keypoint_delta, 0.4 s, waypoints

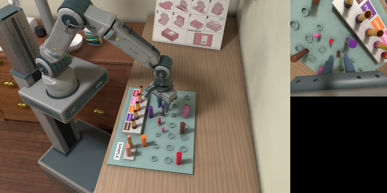R 24 841 734, -1 100 0, -69 -1 72, 28. Camera 912, -5 72 69, 100 6 0

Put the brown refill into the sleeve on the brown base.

R499530502502500499502501499
